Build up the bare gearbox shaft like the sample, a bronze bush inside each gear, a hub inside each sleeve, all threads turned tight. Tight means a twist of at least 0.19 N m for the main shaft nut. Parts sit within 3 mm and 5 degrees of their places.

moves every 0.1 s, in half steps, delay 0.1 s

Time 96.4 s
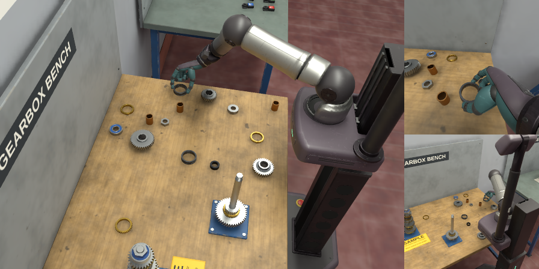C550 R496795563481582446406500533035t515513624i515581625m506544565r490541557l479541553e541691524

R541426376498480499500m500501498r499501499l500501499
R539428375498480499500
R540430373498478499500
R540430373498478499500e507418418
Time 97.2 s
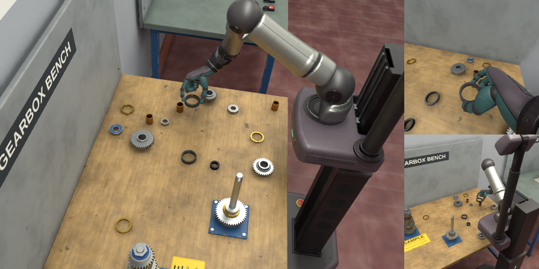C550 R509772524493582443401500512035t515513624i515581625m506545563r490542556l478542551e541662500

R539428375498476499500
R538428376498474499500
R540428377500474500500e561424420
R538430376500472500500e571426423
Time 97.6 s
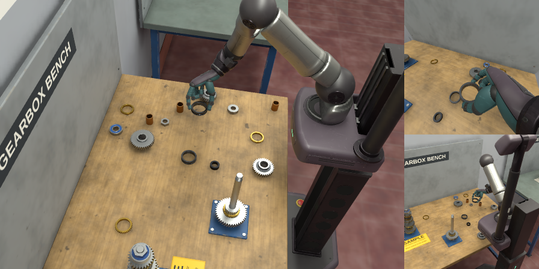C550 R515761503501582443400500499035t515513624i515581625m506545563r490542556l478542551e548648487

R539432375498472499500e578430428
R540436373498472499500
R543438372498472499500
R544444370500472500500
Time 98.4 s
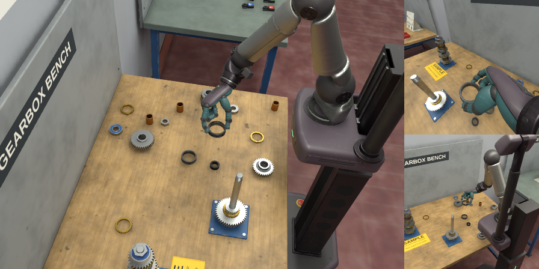C550 R528741462518582446405500468035t515513624i515581625m506545563r490542556l478542551e577627468

R548468364498472499500
R548472364500472500500
R547480370500472500500
R544488379500474500500
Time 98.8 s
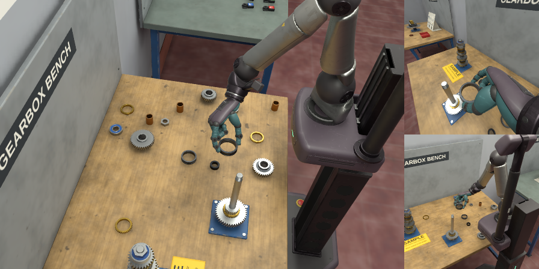C550 R536736440527582449411500454035t515513624i515581625m506545563r490542556l478542551e590622466

R538498401499476502500
R526508429499482502500e495506474
R517512459499488502500e488508474
R508510482e488508481
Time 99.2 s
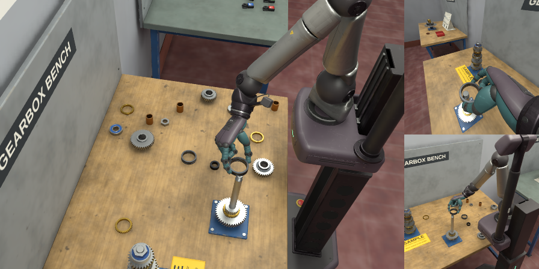C550 R542735422533582454419500442035t515513624i515581625m506545563r490542556l478542551e593621464

hold
hold
hold
hold
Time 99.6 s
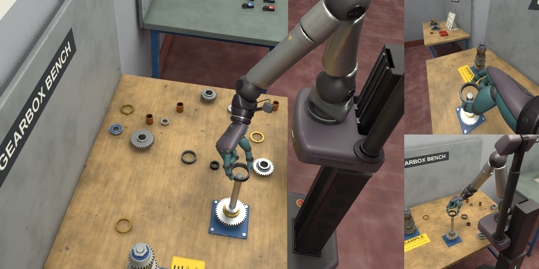C550 R543737420534582454420500440035t515513624i515581625m506545563r490542556l478542551e592622461

hold
R502498504
R501498505
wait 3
R503508502
R503516502
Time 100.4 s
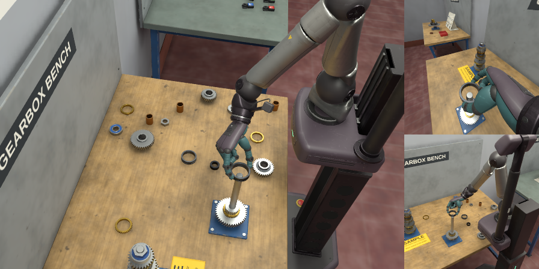C550 R543737420534582454420500440035t515513624i515581625m506545563r490542556l478542551e592622462

R503528502
R502534501
R503546502
R502558501
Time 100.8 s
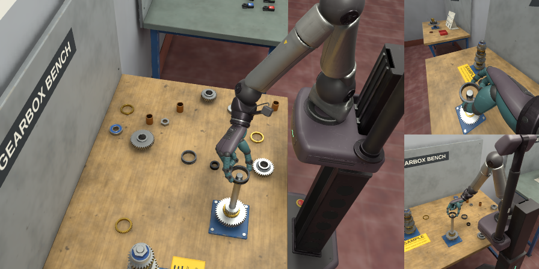C550 R543741420534582454420500440035t515513624i515581625m506545563r490542556l478542551e588624459

R503578502
R502598501
R501616503t500515498r500501499e387592435
R501626503e385608434
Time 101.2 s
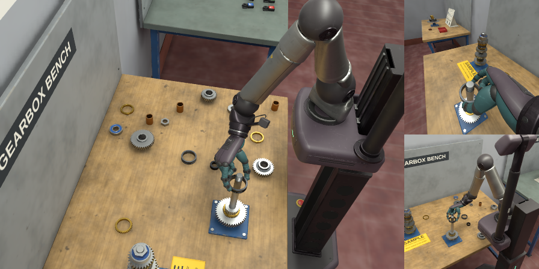C550 R543754420535582454420500440035t515513624i515581625m506545563r490542556l478542551e577630453

R502628504e391618440
R503620502e405616453
R505598503e427600466
R503576502e446578477
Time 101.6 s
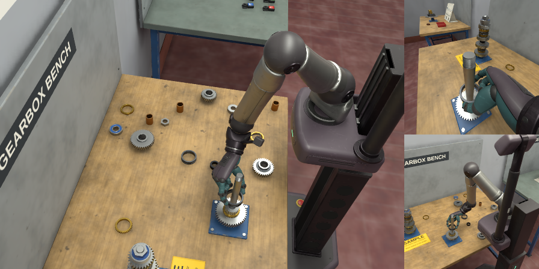C550 R543775420535582454420500440035t514513624i515581625m506545563r490543556l478542551e559648443

R502552504500500500500e464556486
R502538501e476542490
R503532502e482536492
R503530502
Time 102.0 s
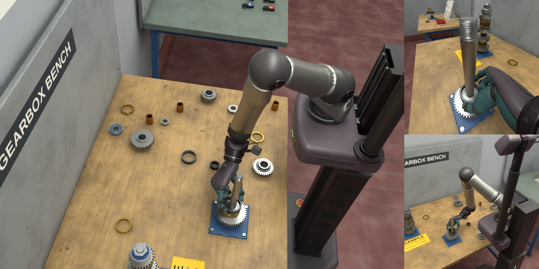C550 R543784420535582454420500440035t514513624i515581625m506545563r490543556l478542551e551659440

R503520502
hold
R502502501
hold
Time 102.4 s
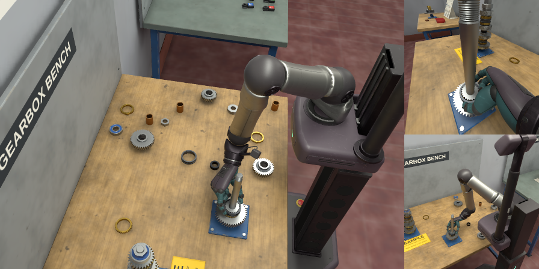C550 R543787420535582454420500440035t514513624i515581625m506545563r490543556l478542551e549663439

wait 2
Rt502515498
Rt501511499i501491500m500500501
Rt501499502i501503502m500499503r500500501
Rt500489502i500517501m500498507r500499504l501499502
Rt500479499i500521498m500498508r500498507l501499503
Rt500481498i500516498m500499507r500498508l500499505
Rt500485497i500509497m500501505l500499503
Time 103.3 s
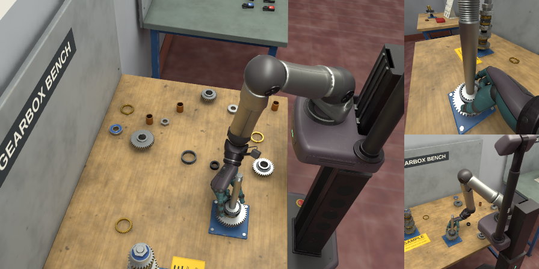C550 R543788420535582454420500440052t515503626i515597626m506543569r490541560l479541553e549663439

Ri500504499r500499503
Rr500500502l500500502
Rl500500502
R500496504t500505501i500494501l501499503
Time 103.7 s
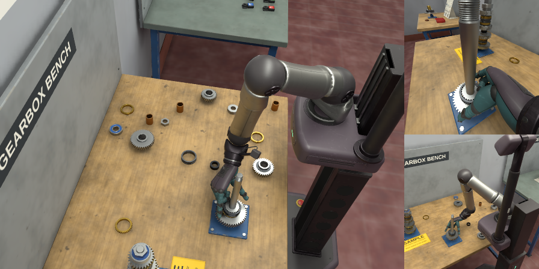C550 R543788420535582454420500440071t515488623i515604624m506544574r490540565l478540557e549663439

R493482512t500511501i500488501
R487464522t500514501i500488501
R479446532t500512498i500492499
R478438541t500510493i500493492
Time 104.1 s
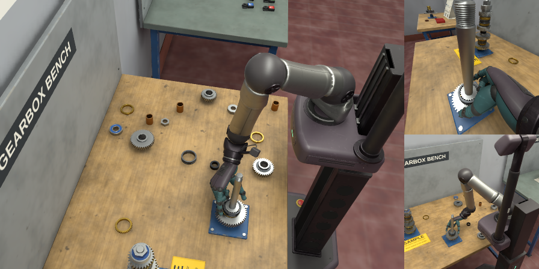C550 R542785421535582454420500440055t515498624i515593626m506544574r490540566l479539559e549661440

R486448555500496500500t500505500i500495500r500500499
R499466572500492500500t500499501i500500498r500500499e497480536
R516488595500488500500t500501496i500499496r500500499e475506539
R528506614500486500500t500505496i500496499e459526545
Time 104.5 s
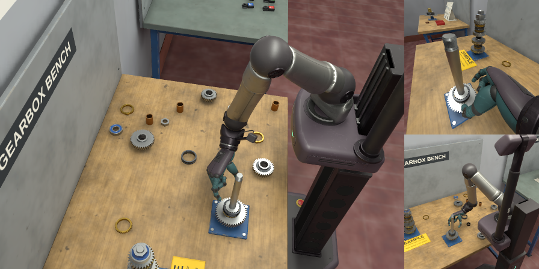C550 R539777429535582455421500438044t515506623i515587624m506544574r490540566l479539559e551654446

R538518625502486501500t500501496i500499496r500500501e447542554
R542526629502484501500t500501499i500499499r500500501e442552563
R545530629502482501500t500504499i500495498m500500498r500500498l500500499e441558568
R546532630502480501500t499499499i500501499m500499500r500500499l500500501e444564571
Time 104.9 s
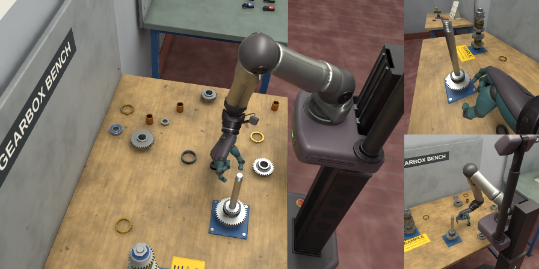C550 R544779448538583458426500433040t516509618i515584619m506544574r490540566l479539559e544659454

R544530630502474501500m500500501r500500501l500500501e451564571
R541528631502470501500t500497499r500500501l500500501e457564568
R540522633502466501500e465560567
R540520633502466501500e469556568
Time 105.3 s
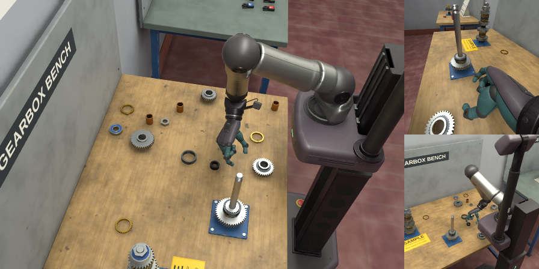C550 R551784469542583464435500424040t515509617i515585618m506544574r490540566l479539560e536669466

R540518633502470501500e473554573
R540520633501474503500e476558579
R544524630501478503500e482558585
R547528628502482501500
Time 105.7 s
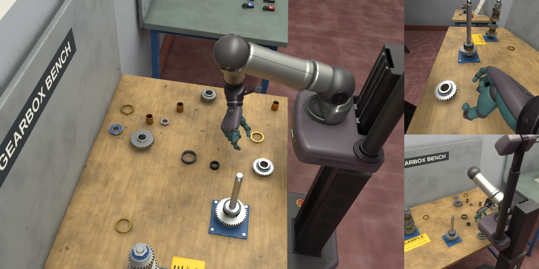C550 R557787490547584472449500414041t515509617i515585618m506544575r490540566l479539560e531678478

R547532614502484501500
R545536596502486501500
R538534565502488501500
R531530537
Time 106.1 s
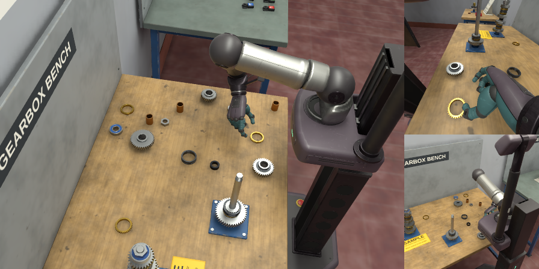C550 R565792510548585477458500409041t515509617i515585618m506544575r490540566l479539560e530687492

R519520516
hold
hold
hold
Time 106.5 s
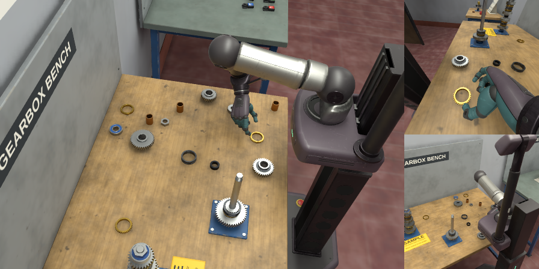C550 R568796514549585479461500408041t515509617i515585618m506544575r490540566l479539560e530692496

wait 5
R501500498
hold
hold
R516526493
R530550488
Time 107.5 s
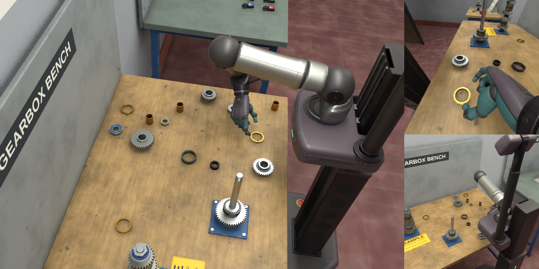C550 R568797514549585479461500408041t515509617i515585618m506544575r490540566l479539560e530692496

R539564486
R536558486
R524538491
R515520495
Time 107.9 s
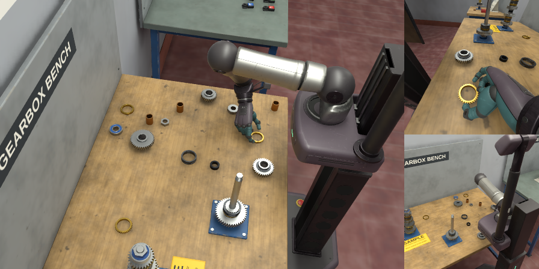C550 R574806512549585479461500408041t515509617i515585618m506544575r490540566l479539560e529698498

hold
hold
hold
R503502499t500502497i500496493
R505504499t500505492
